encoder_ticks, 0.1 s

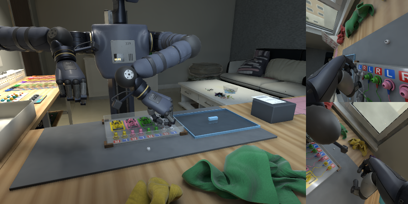R joints 98 60 -97 119 65 -63 52, 525 -202 144, 0 0 -100, 97 26 0, 11, tips 18 28 107, 17 66 108, 6 43 74, -10 40 66, -21 39 60. L joints 87 4 -106 77 68 -112 106, 525 73 37, -32 34 -88, -73 -68 1, 0, tips 17 -36 106, 19 -56 108, 6 -45 64, -10 -43 57, -22 -42 52. Torso joints 546. Base. Camera 1110 -147 324, -91 28 -30, 29 96 -2
3163,2728,944,3406,2790,1335,2636,11,18,28,107,17,66,108,6,43,74,-10,40,66,-21,39,60,3041,2089,841,2927,2819,772,3255,0,17,-36,106,19,-56,108,6,-45,64,-10,-43,57,-22,-42,52,546,0,0,2048

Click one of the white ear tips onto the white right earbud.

3162,2728,943,3406,2789,1336,2637,11,18,28,107,17,66,108,6,44,73,-10,40,66,-22,39,60,3049,2078,815,2913,2837,794,3258,0,18,-40,104,20,-53,106,6,-44,64,-10,-43,57,-21,-41,52,547,0,0,2048
